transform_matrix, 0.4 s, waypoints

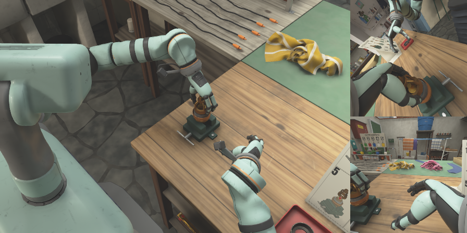R 473 -82 130, 18 68 -71, 96 -26 0, 72, tips 12 -3 104, 18 81 105, 4 81 105. L 523 99 112, 0 0 -100, -2 100 0, 42, tips 13 -12 105, 18 -68 106, 3 -66 106. Base. Camera 62 -325 839, 40 48 -78, 72 -69 -6
right matrix: 0.188 0.965 0.184 0.473 0.689 -0.263 0.676 -0.082 0.700 -0.001 -0.714 0.130; gripper: 0.072; thumb: 0.012 -0.003 0.104; index: 0.018 0.081 0.105; middle: 0.004 0.081 0.105
left matrix: -1.000 -0.020 -0.001 0.523 -0.020 1.000 0.004 0.099 0.001 0.004 -1.000 0.112; gripper: 0.042; thumb: 0.013 -0.012 0.105; index: 0.018 -0.068 0.106; middle: 0.003 -0.066 0.106
base: 0.000 0.000 0.000

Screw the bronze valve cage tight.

right thumb: 0.013 -0.004 0.104
left matrix: -0.802 0.597 -0.002 0.523 0.597 0.802 0.003 0.099 0.003 0.001 -1.000 0.110; gripper: 0.023; thumb: 0.016 -0.049 0.092; index: 0.017 -0.040 0.098; middle: 0.004 -0.051 0.101
